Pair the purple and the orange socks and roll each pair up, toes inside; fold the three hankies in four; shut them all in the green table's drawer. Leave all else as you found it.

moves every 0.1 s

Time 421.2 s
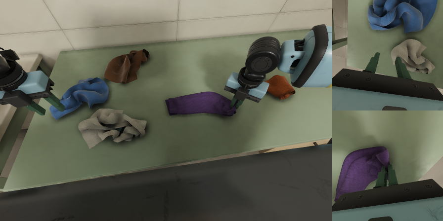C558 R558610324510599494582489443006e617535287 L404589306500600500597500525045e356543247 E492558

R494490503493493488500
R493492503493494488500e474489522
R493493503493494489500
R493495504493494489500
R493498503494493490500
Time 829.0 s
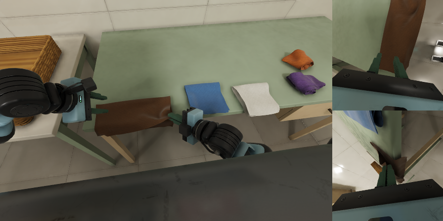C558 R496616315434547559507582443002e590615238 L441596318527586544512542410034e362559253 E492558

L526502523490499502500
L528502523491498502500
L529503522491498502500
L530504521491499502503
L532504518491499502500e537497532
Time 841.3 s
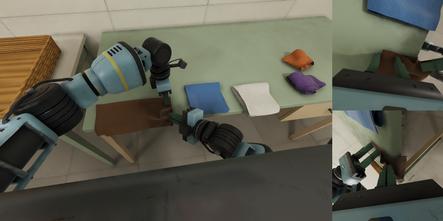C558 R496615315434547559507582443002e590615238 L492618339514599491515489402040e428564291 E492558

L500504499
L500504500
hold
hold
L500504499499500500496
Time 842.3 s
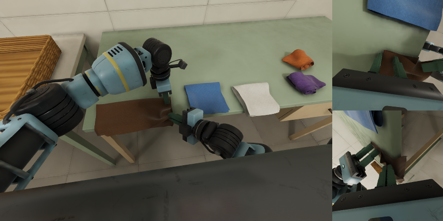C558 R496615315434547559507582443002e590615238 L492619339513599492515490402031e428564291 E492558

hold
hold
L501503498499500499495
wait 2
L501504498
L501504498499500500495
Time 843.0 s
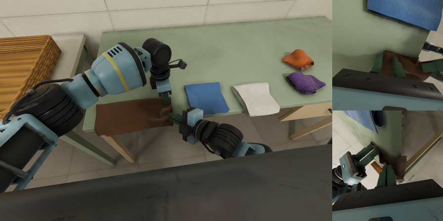C558 R496615315434547559507582443002e590615238 L492619339514599492515490402026e428564291 E492558

L501503497
hold
hold
L501503498499500500495
hold
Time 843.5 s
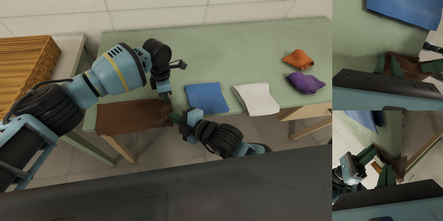C558 R496615315434547559507582443002e590615238 L492619339513599492515490402017e428564291 E492558

hold
hold
L501503498499500500495
hold
hold
hold
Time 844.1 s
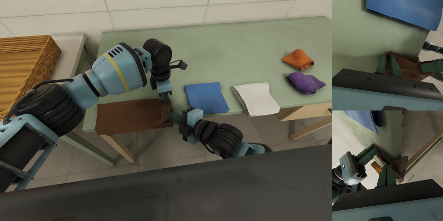C558 R496615315434547559507582443002e590615238 L492619339513599491515489402013e428564291 E492558

L501503498500500499494
L501503498500500499494
L500503499
L500503499499500500500
hold
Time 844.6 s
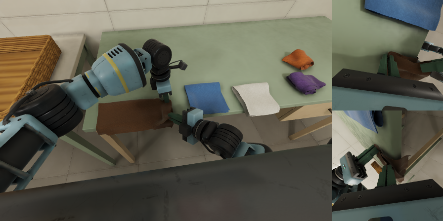C558 R496615315434547559507582443002e590615238 L492619338514599491515489402006e428565291 E492558

hold
hold
hold
hold
L500504500
hold
L500503500
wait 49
R500498501 L500502500
R500497502 L500500500
R499497503 L500499501
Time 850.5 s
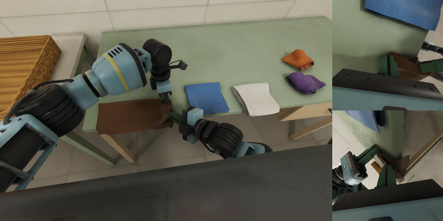C558 R496615315434547559507582443002e590615239 L492619338513599491515489402004e428565291 E492558

R499497504 L499499503500500500495
R499498505 L499499504
R500498506 L500499505
R499498506 L500499506
R499499507 L499499507
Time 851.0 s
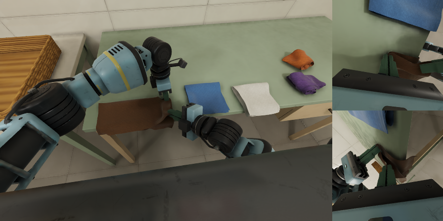C558 R496613318434547559507582443002e589615242 L492618340513599490514488402002e429564292 E492558

R499500508 L498500509
R499499508 L499500509
R499499506
L500500502501500500500
hold
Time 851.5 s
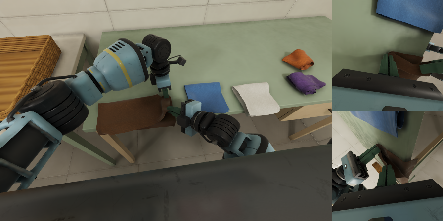C558 R495613321434547559507582443002e588615245 L491618343514599491514489402002e432563292 E492558

hold
hold
hold
hold
R500499504 L499500505
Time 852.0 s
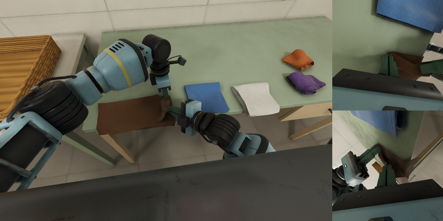C558 R495613321434547559507582443002e588615245 L491618343514599491514489402002e431563292 E492558

R499498509 L498500509
R498497512 L499500511
R498497511 L499500510
R499497509 L499500508
R499498507 L499500507
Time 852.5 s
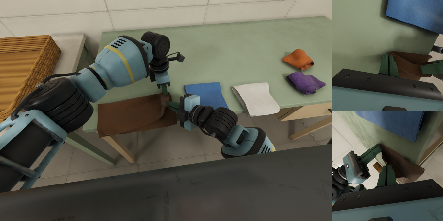C558 R495612326434547559507582443002e586614250 L491618348514599491515489402002e436561292 E492558

R499499505 L500501506
R499499503 L500501504500500500510
L499500503500500500507
R500500500 L499500502500500500506
L500500501
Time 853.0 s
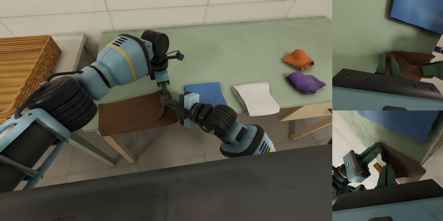C558 R494612328434547559507582443002e586614251 L490618350514599491514489402012e438560292 E492558

L501499500500500500510
hold
L500498501500500500513
L499496501
R500500499 L500493501
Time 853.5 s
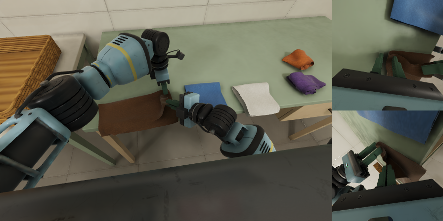C558 R494612328434547559507582443002e586614251 L490618350514599491514489402025e439559293 E492558

R500501498 L500489501
R500501497 L500485501500500500505
R501500497 L499482500
R501500497 L500482500
L500488501
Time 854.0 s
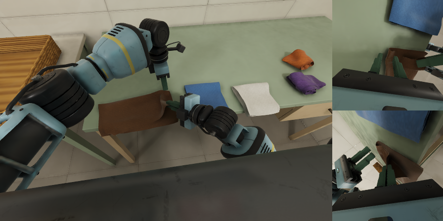C558 R495612327434547559507582443002e586614250 L490609351514599491515489402030e437556293 E492558

hold
hold
hold
R502500495
R505499491
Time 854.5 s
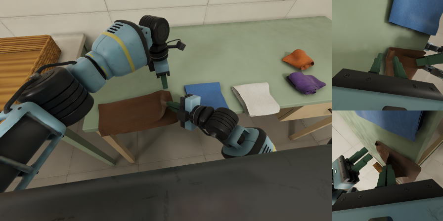C558 R495612325434547559507582443002e587614249 L490608351514599491514489402030e438555294 E492558

R506499489
R506500490
R505500491
R504500491
R504501491
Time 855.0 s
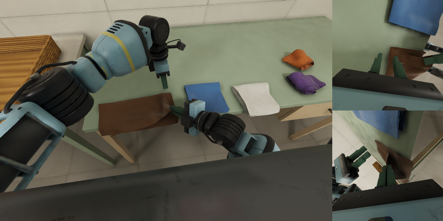C558 R498612320434547559507582443002e590614244 L490608351514599491514489402030e438555294 E492558

R504502492
R503501493
R503502493
R503503493
R503504493
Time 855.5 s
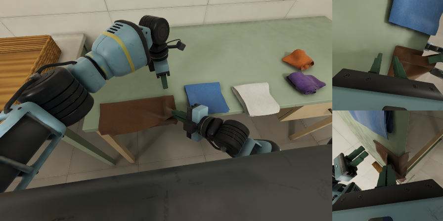C558 R500613316434547559507582443002e593613240 L490608351514599491514489402030e438555294 E492558

R502504494
R501504496
R501503497
hold
hold
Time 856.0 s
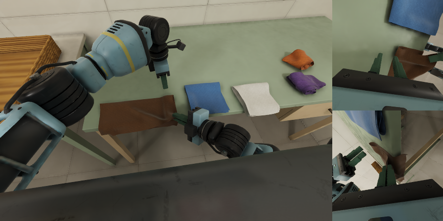C558 R501614314434547559507582443002e594613237 L490608351514599491514489402030e438555294 E492558

hold
hold
hold
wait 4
L504501492501500500503
L507502484502500500505
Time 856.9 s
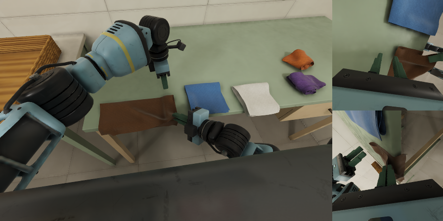C558 R500614314434547559507582443002e594613237 L491608350514599491514489402033e436556293 E492558

L507503482502500500500e482507498
L506503484502500499503
L505504488502500499500
L504506490
L503507493501500500500
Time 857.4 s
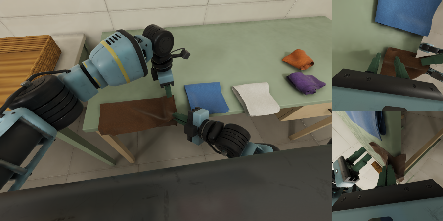C558 R501614314434547559507582443002e594613237 L494610342515599495514493401038e430560293 E492558

L502508495
L501509497
L500510498
L500510499
L500508500500500501500
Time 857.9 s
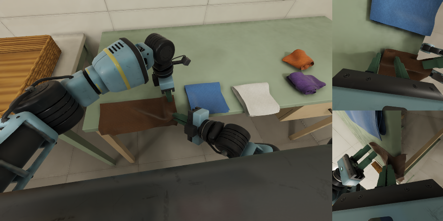C558 R500614314434547559507582443002e594613237 L495615340514599495514493401038e429563292 E492558

L500507500
L500506500500500501500
L500504500
hold
hold
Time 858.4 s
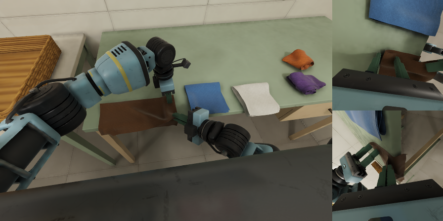C558 R500614314434547559507582443002e594613237 L495618340513599496514494401038e430564292 E492558

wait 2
L500501500
L501502500
L501502500
L500502500
L500502500
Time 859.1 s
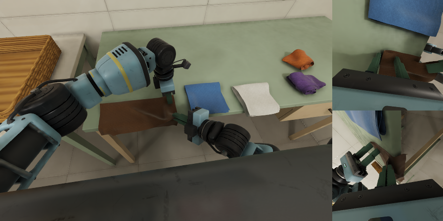C558 R500614314434547559507582443002e594613237 L495619340513599495514494401038e430564291 E492558

L500502499500500500495
L500502499
hold
L500502499
L500502499499500500495
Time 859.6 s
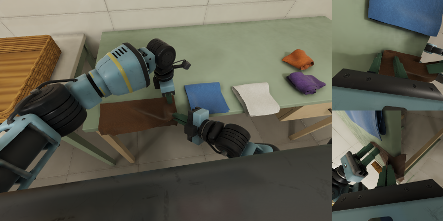C558 R500614314434547559507582443002e594613237 L495619340513599496514494401028e430564291 E492558

L500502498
L501502496499500500494
L501502495
L501502495500500500495
L501502495
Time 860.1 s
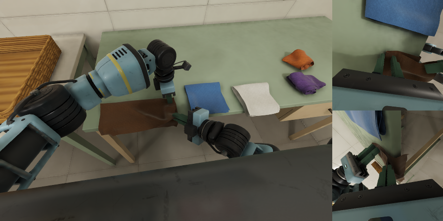C558 R500614314434547559507582443002e594613237 L495619339513599496514494401019e430565291 E492558

L500501496499500500494
L500501497
L500502497500500500493
L500502497500500500493
L498504497
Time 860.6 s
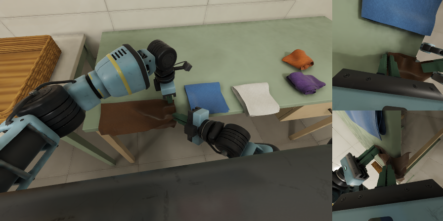C558 R500614314434547559507582443002e594613238 L496618337513599495514493401007e429565291 E492558

hold
L499503499
L499502500
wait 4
L499502500
L499501500
L499501500500500500490
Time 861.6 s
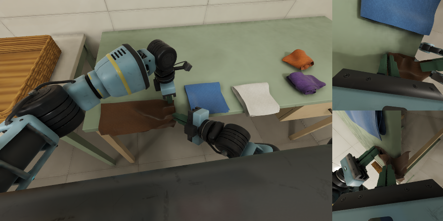C558 R500614314434547559507582443002e594613237 L496618337513599495514493401005e428565291 E492558

L499501501
L499501503
L498501505
R500500501 L498501506
L499500507
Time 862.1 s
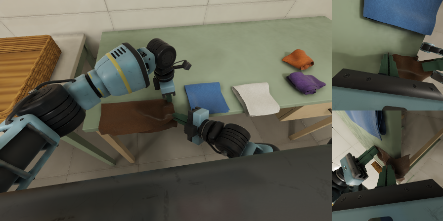C558 R500614314434547559507582443002e594613238 L495618338513599495514493401002e429565291 E492558

R500500501 L499500508501500500500
R500500501 L499500508
R500500502 L499500508
R500500502 L499500508
R499500502 L499500509
